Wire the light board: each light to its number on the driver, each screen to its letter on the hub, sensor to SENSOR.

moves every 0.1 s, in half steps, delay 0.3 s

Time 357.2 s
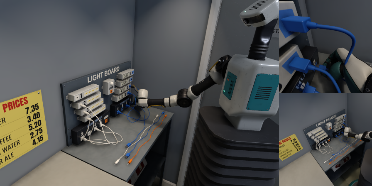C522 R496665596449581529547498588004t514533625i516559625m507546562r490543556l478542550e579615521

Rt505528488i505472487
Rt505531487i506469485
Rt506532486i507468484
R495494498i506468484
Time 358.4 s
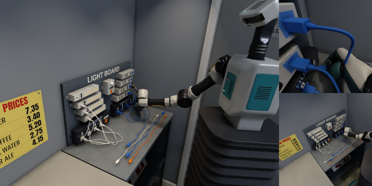C522 R497665595449581529547499588003t513534624i516558626m506546563r490543556l478542551e580615521

Rm500500501l500500501
hold
hold
R503494499
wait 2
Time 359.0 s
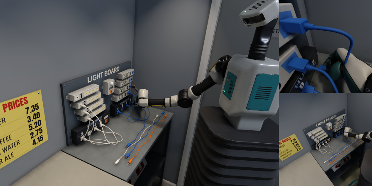C522 R497665595449581529547499588004t514533625i516558626m506545563r490543556l478542551e580616521

hold
R499496497502502501500
R497496497503504503500
R493496497503504503500
R494496499
R491494500
R494496499
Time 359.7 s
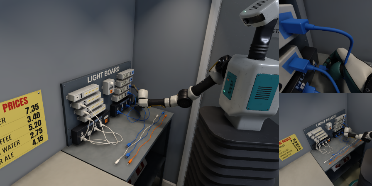C522 R497665596448580530548498587004t514533625i516558626m506545563r490543556l478542551e580615521

hold
Rt503520493i503481493
Rt504523492i504478491
Rt504526490i505475489
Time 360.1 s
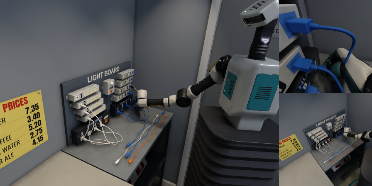C522 R495665596448580531549498587004t513533625i516558626m506545563r490543556l478542551e577614520

R498494499t505529488i505472487
R494494499t506538481i507463479
R487494499t507539480i508462478
R480492500
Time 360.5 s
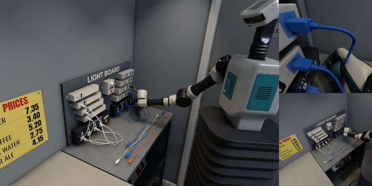C522 R495665596448580531549498587003t513534624i516559626m506545563r490543556l478542551e577614520

R478492501
R476494500
R474496499
R472496498
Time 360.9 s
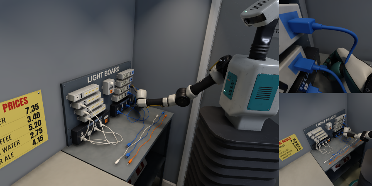C522 R495665596449580531550498587001t511536623i515560626m506546563r490543556l478542551e575613520

R472494498
R478496499
hold
R491494496501498503500
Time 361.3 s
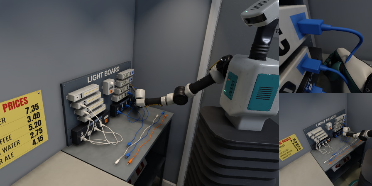C522 R492665597449580531550498587000t508540622i516562627m506546563r490543556l478542551e571610519

hold
hold
hold
hold
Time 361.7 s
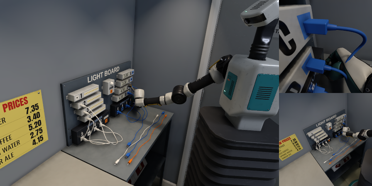C522 R491665597449580532550498587000t508540622i515562627m506546563r490543556l478542551e569609519

hold
hold
hold
hold
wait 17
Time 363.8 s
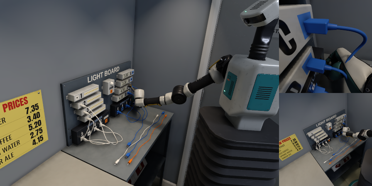C522 R491665597449580532550498587000t508539622i516562627m506546563r490543556l478542551e569609519

R502496495t510530485i508461480
R513498491498496499500t505514495i503481494
R522500490498492499500t500499500i500501500
R529500489496492498500t499498500i500503500
R535502490496494498500t498497499i499504499
R532498492498494499500t501493500i499504499m500500502r500499502l500499501
R522498495t504492501i499502499m500498507r500498506l501498505
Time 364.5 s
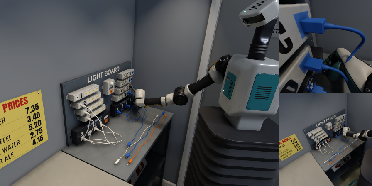C522 R492665597448580530548498588002t510538623i516563627m506546563r490543556l478542551e573612520

R515498496498496499500t505494501i500499499m500499504r500499504l500499504
Rt504498501m500499506r500498506l500499503
Ri500497500m500501504r500499505l501498503
Rr500498503
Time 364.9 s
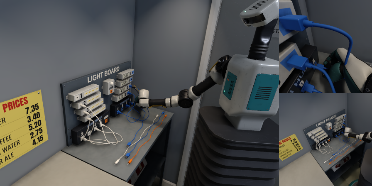C522 R497666595447581527544499590010t511531623i515568626m506545565r490542558l478541552e582616522

Rm500500502r500500502l501499503
Rm500500502
Rr500500501
Rt500504501i500494500m500500502r500500501l500501501
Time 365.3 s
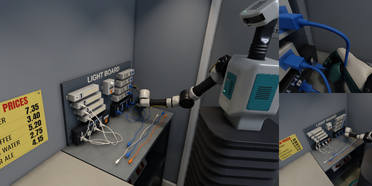C522 R498666595447581525543500590011t515529624i515566626m506544571r490540565l479538557e583617522

R501498498
R500498500501498503500t501504500i501494500m500499501
Rt500506500i501493500
R503496499t500506500i500497500
Rt500501499i500497499
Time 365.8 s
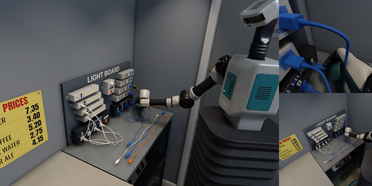C522 R498666595447581525543500590005t515532625i515560626m506544574r490540566l479539559e583617522

Rt502512495i503486494m500500499r500500499l500500499
Rt503524489i505475488m500500497r500500497l500500497
R498496499t504527488i506473486l501500497
R494494499t504528487i506472485m500500497r500500497
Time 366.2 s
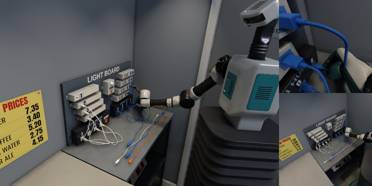C522 R498666595446581525543500590000t514535625i516557626m506543574r490540566l479539559e584617522

R493494497t503525489i505475487m500500497r500500497l501501498
R493490497500500500500t504528487i506472485m500500497l501501498
R490490498t504529485i506470483m500500497r500500497l500500498
R486492498m500500497r500500497l500500498
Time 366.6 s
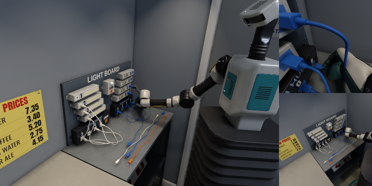C522 R498666595447581525543500590000t514538623i516554625m506543571r490540563l479539556e583617522

R484494497t505530485m500500497l500500498
R479494497m500500497r500501497l500501498
R475492497
R470492498m500501497l500501499
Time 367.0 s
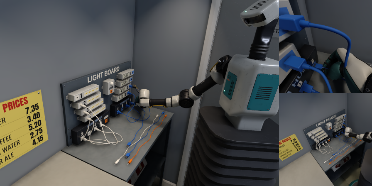C522 R498666595447581525544500590000t514539623i516554625m507544567r490540559l479540554e582616522

R470492498r499501499l500501499
R470492498
hold
Rr500501499
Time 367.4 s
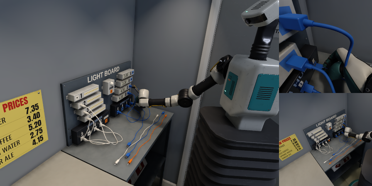C522 R497666595448582526544500590000t513540623i516554625m507544564r490541557l479541552e580615521

hold
R479494497t505529486
R487494494t504520491i504478489m500500502r500500501l500500501
R496494489t502502498i501497497m500500504r500499503l500499503
R499496488t501489501i499510500m500498508r500498508l500499505
R498494490t501486502i499511501m500499509r500499505l500499504
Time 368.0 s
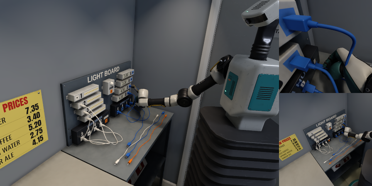C522 R496666595448581526544500590000t514540623i516554625m507545563r490542556l478541551e578614521

R502494490i499510501
R513494491t500494501i499508501m500500502r500500502l500500502
R529494489t500499500i499505500m499500501r500499503
R545494487i499500500
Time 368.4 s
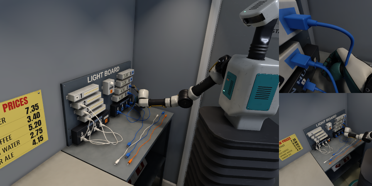C522 R496666594447581525543500590005t515532624i516562625m507543571r490541562l478540556e581616521

R559492481i500497500m500500501r500500502l501500501
R563492478
R545492483
R519494493l500499501
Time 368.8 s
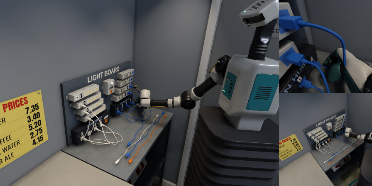C522 R500665592447581525543500590015t515527624i515570626m506543574r490540565l478540557e587619522

hold
hold
Rl500500501
hold
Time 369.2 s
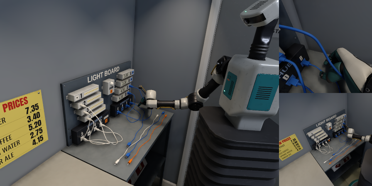C522 R509664589446581525543500590013t515527624i515567626m507543574r490540566l479540558e599622525

R505496498
R527494499500506500500
R551492499502512501500
R578490498502518501500
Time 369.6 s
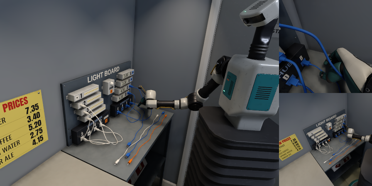C522 R509664589447581525543500590013t515527624i515567626m507543574r490540566l478539559e598622525

R596488495502520501500
R604488483502520501500
R603490470500520500500
R599490459500518500500
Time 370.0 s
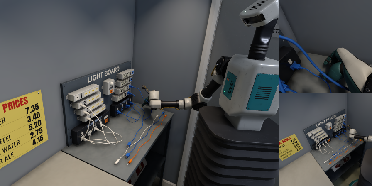C522 R519664589449580530550500586013t515527624i515567626m507543574r490540566l478539560e606622527

R593488454500516500500
R577484445497502497500
R555476435494484493500
R522472427492464490500
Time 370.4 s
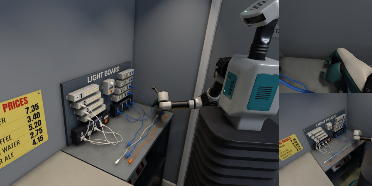C522 R540662584453580537561500579013t515527624i515567626m507543574r490540566l478539560e623621531

R496474421491452487500
R472476420489446486500
R462478419488444488500
R452478421489444491500
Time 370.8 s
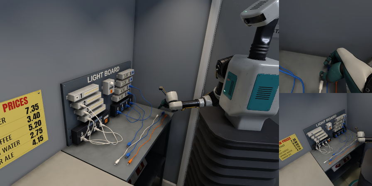C522 R549658571452583527550500587013t515527624i515567626m507543574r490540566l478539560e638617533

R449480424490444493500
R441484427493442497500
R437488430494442499500
R433492430495442502500
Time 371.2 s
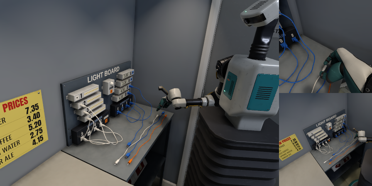C522 R541654555453588503515505599013t515527624i515567626m507543574r490540566l478539560e640616533

R431492434495444502500
R439498444497452503500
R453498459498464504500
R472500474498480504500
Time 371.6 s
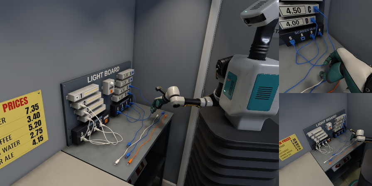C522 R529652541457588481476509597013t515527624i515567626m507543574r490540566l478539560e637620529

hold
R499498497
hold
hold
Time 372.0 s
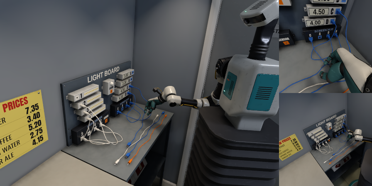C522 R521652533460587471456510589013t515527624i515567626m507543574r490540566l478539560e631623525

hold
hold
R497500497
hold
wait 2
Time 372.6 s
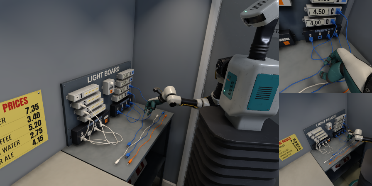C522 R521652533460587471456510589013t515527624i515567626m507543574r490540566l478539560e631623525

R498498499
B497507504
B493519510
B488532517
B485540521
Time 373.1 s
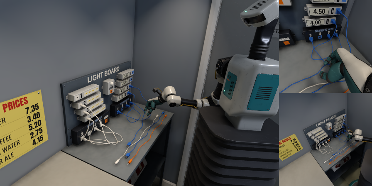C522 R521653533460587471456510589013t515527624i515567626m507543574r490540566l478539560e631623525

B484543522
B486538519
R499502506 B490528514
B495513508
